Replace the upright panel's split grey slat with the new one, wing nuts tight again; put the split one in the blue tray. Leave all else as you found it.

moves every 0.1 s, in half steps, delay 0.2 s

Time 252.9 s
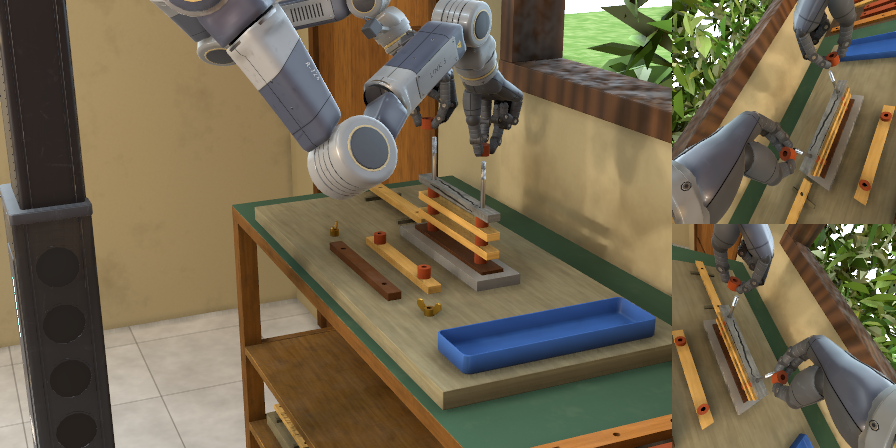C519 R558607645499600498556502583013t515532624i524560625m506560626r489543556l478541551e505589569 L539607695497600501403497525014t515469624i523440625m507440625r490457556l478458551e446573730

R477556415500500496500t502514496i498493498 L426556547503500499500e412534492
R478566422500498496500 L432566543
R482576434 L442574536502502501500
R489588454501500498500 L461588527
R494598474 L479598515
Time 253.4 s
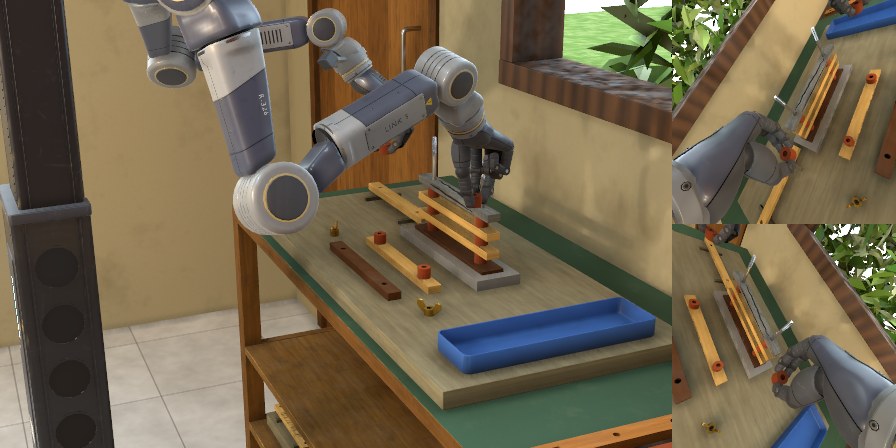C519 R552623624503600500555498583013t515532624i524560625m506560626r489543556l478541551e480601563 L520623707498600503403497525014t515469624i523440625m507440625r490457556l478458551e423583728

R496604488 L489602506e487524473
R498600495 L496600500e498518478
R498586499 L498586499
R498568499 L499568497
R498548499 L498546499
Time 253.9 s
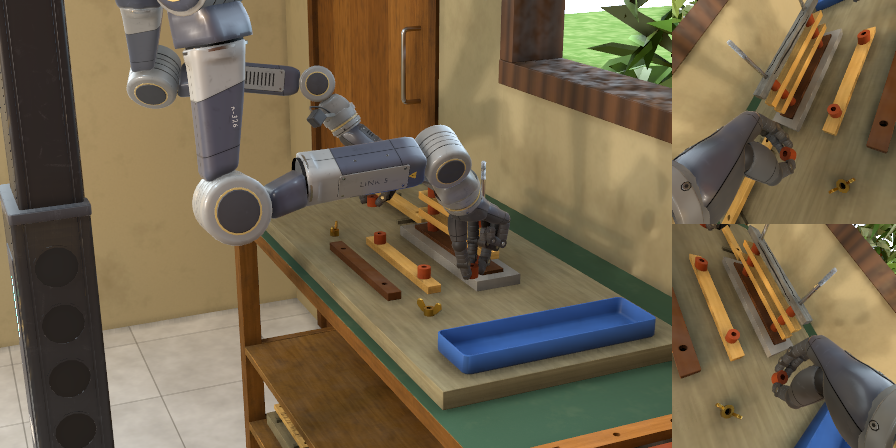C519 R551650619503600500556498583013t515532624i524560626m506560626r489543556l478541551e466605568 L516650710497600503403496525014t515469624i523440625m507440625r490457556l478458551e415590720

R499530497t502510497i499494498m500494497 L498530499t500491498i499504499m499505498
R499512497t501503499i500498499m500498499 L498514499t500497499i500502499m500502499
R498502499t500499500i500501500m500501500 Lt500501500i500499500m500499500
Rt500498500i500503500m500503500 Lt500502500i500498500m501498500
Rt500497500i500504500m500504500 Lt500503500i500496500m500496500
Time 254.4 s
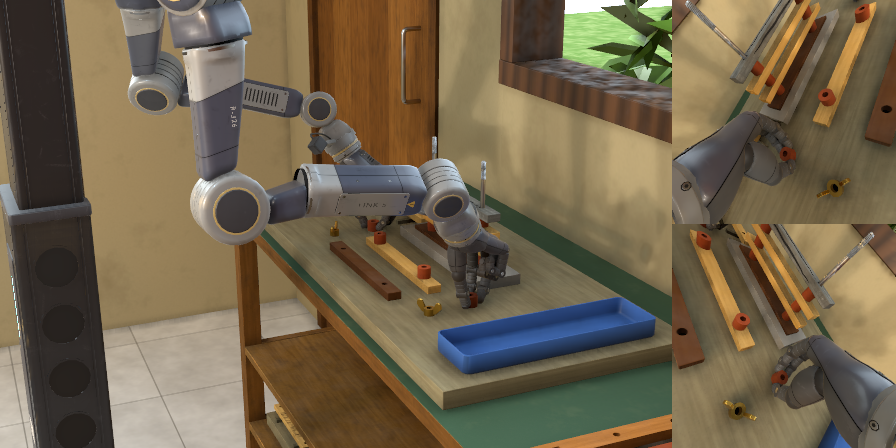C519 R551660619503600500555498583014t516531624i524561625m506560626r489543556l478541551e465605569 L516660710497600503403497525015t515470624i524440625m506440625r490457556l478458551e417592717

Rt500496500i500504500m500504500 Lt500504500i500496500m500496500
Rt500494500i500507500m500508500r500500503l500500503 Lt500505500i500494500m500493500r500502504l501502502
Rt500496500i499505500m500506500r500499504l500499503 Lt500503500r500501503l500501503
Rr501498507l501498506 Lr500502507l501502506
Rr500499504l500499504 Li500498500r500500504l500501505
